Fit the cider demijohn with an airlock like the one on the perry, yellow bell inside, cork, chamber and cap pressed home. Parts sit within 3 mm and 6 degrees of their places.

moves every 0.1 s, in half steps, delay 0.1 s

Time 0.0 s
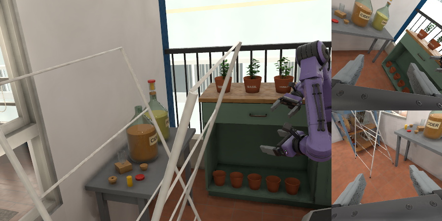C518 R639638624424541450441486579094e755600688 L591625516458526587580464549094e627546520

hold
R492502506501502499500 L498502493501500501500
R478506515503506494500 L496506483506500503500
R459510530504512490500 L493510472510500504500
R444514541506520484500 L490514464517500505500
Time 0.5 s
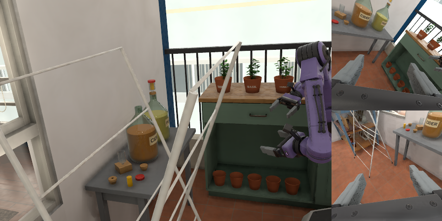C518 R637639626423543452442486580094e754599688 L590626515458524588580464548094e626547518

R435518551510526480500 L490516464517500505500
R432518554512530475500 L491514465516500506500e481526434
R433516556513532474500 L493510475510500504500e481522461
R436516556513534474500
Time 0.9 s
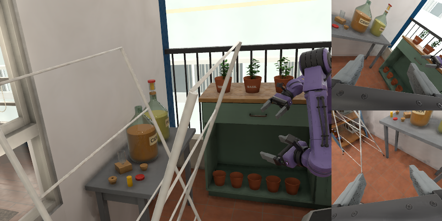C518 R626642634424555466453489587094e742591688 L589628508458514589581462544094e623550505

R438516554513534474500 L498502496
R439516553513536474500
R440516551514534472500
R439516553514534472500
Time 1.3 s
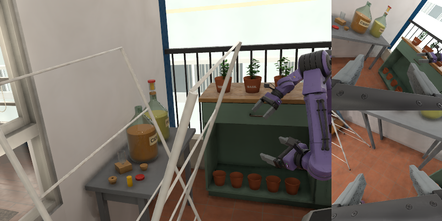C518 R615645644429569485470489595094e729583686 L588629507457512590581462544094e622552503

R438518554513532474500
R436518556512532475500
R440516551510526480500
R448512542509520484500
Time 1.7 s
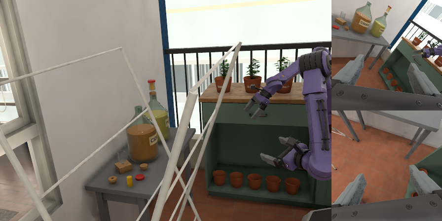C518 R604648653440580504486485598094e713578680 L588629507457513590581462544094e622552503

R466508529507512490500
R482504514503506494500
hold
hold
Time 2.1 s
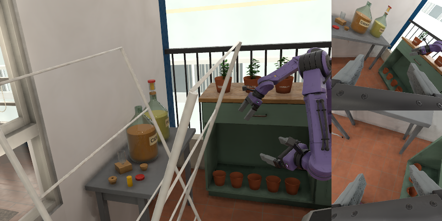C518 R598650658445583510492483598094e704577675 L588629507457513590581462544094e622552503

hold
B501500501
B505500506
B513500515
R499502501 B523501526
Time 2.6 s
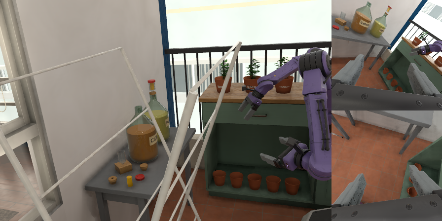C518 R597649658445583510492483598094e703577676 L588629507457512589581462544094e621552503

R496504502 L497502500 B532501536
B540502545
B548502553
R497500497 B555503561
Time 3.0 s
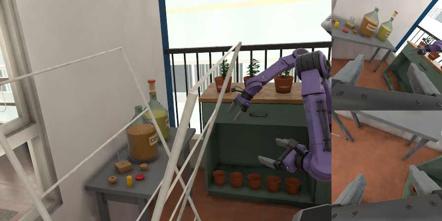C518 R578650653444583505482483597094e682577682 L584629502448512585576462552094e617552501

L499500499 B561504568
R497502497 B565504574
B569505576
B571505579
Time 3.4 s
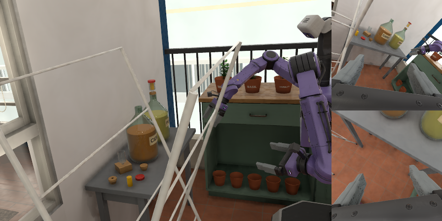C518 R541650639445583494464483592094e637577687 L576629492433513573565462566094e610552498

L500502500500498500500 B572506581
B572506580
B571505579
B568505574
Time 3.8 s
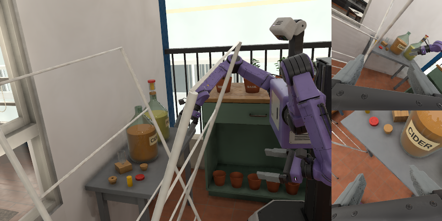C518 R501650612448583481443483580094e584577682 L571629478417513555547462580094e601552491

B564505572
B560504566
B554503558
B546503551
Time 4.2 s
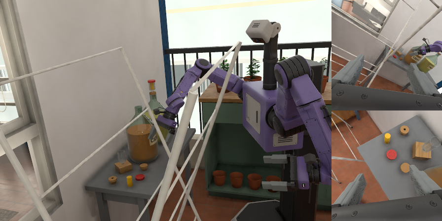C518 R471650581453583470427483567094e537577666 L568629465407513536529462588094e595552484

B538502544
R504496501 L503498500 B530502532
B521501522
R502498504 B512501513
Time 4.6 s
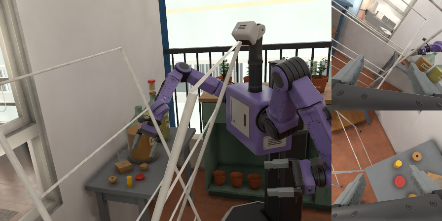C518 R457650559457583464419483556094e511577652 L567629456404513523517462591094e592552479

R500498506 L500498503500502500500
hold
hold
hold
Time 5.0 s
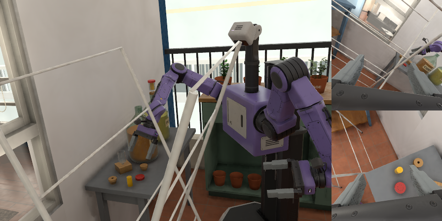C518 R454650556458583463418483555094e507577650 L566629455403513522516462591094e591552478

hold
hold
hold
hold
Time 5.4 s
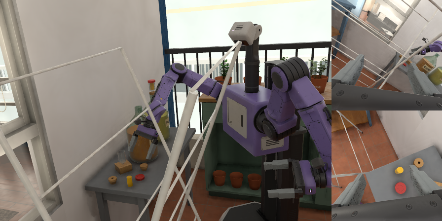C518 R454650556458583463418483555094e507578650 L567629455403513522516462591094e591552478

hold
R487506499500506500500
R470514500500512497495
R446522506498520496500
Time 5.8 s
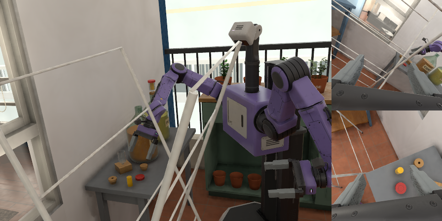C518 R454650555458583463418483555094e506578649 L567629455403513522516462591094e591552478

R427528515497526494495
R411530524495534493500
R404534532495538490494
R403534533494540489500
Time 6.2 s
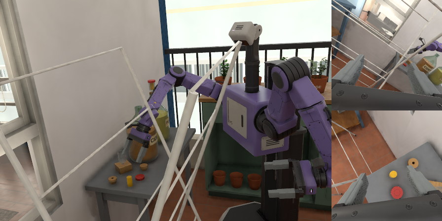C518 R443654557456584469427486567084e504582645 L567629455403513522516462591094e591552478

R406536536492540488495
R411540536491540489500
R417542535492536490495
R432540530494530492500
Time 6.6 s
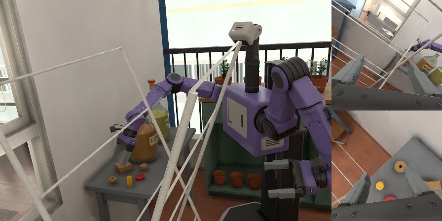C518 R426661564456586476444494583073e500590640 L567629455403513522516462591094e591552478

R446536524494522495500
R464526516497514497500
R478520510499510499500
R489510503
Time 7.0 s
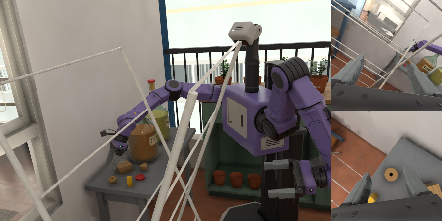C518 R416667568456588480457500590068e499598636 L567629455403513522516462591094e591552478

hold
hold
hold
R500516500
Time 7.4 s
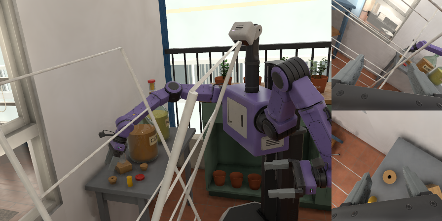C518 R414669569456588481459500591068e498599634 L567629455403513522516462591094e591552478

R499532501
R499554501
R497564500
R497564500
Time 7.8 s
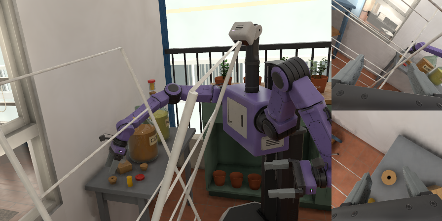C518 R414675569456588481459500591068e498602634 L567629455403513522516462591094e591552478

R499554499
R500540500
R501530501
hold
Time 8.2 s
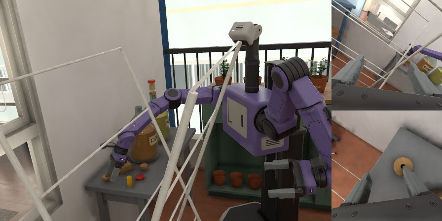C518 R414684569456588481459500591068e498608632 L567629455403513522516462591094e591552478

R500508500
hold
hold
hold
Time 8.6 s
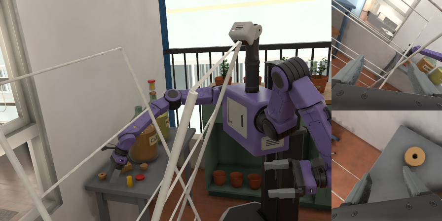C518 R414686569456588481459500591068e498609631 L567629455403513522516462591094e591552478

R495486506499506501500
R486474512497514506500
R476464521498524509500
R469468526498530511500
R462474530498536514500
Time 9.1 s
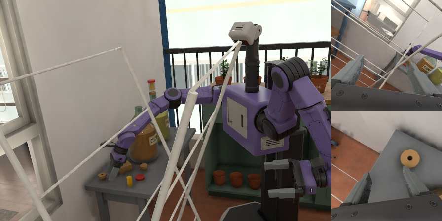C518 R412682570452586483466500594068e498607632 L567629455403513522516462591094e591552478

R459486533498538514500
R456498533498540514500
R458510535498540514500
R463520529498534514500
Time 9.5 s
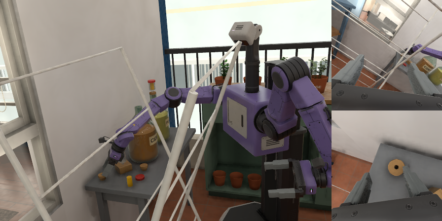C518 R405679576443582494488499599068e498606629 L567629455403513522516462591094e591552478

R470526524498528511500
R478526515499520510500
R486524509500514506500
R493514502500508503500
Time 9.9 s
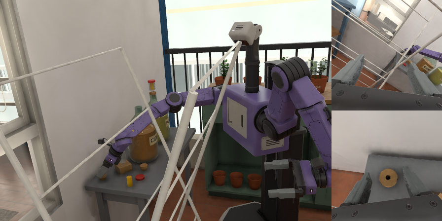C518 R399683581437578504506500600068e499612624 L567629455403513522516462591094e591552478

R497506500
hold
hold
R500500500500500500460
